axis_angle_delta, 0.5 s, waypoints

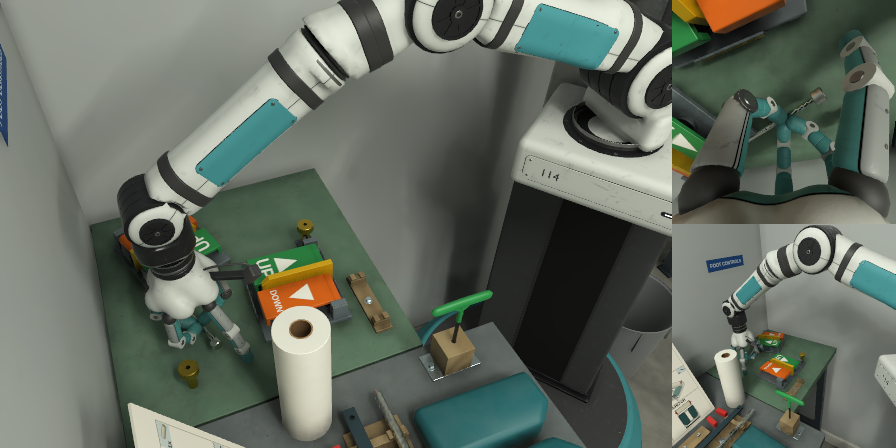R 569 -412 28, -10 0 -100, 94 -34 -9, 3, tips 0 -8 133, 89 -29 145, 6 7 134, -6 8 134, -90 -29 145. Base. Camera 918 59 754, -61 -40 -69, -54 84 0

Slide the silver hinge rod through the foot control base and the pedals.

position: -0.2 -0.7 0.0; rotation: 0.25 0.97 0.00 6.7; gripper: 0.0; thumb: 0.0 0.4 -0.2; index: 0.0 0.0 0.0; middle: -0.4 -0.4 -0.4; ring: 0.5 -0.6 -0.5; little: 0.0 0.0 0.0
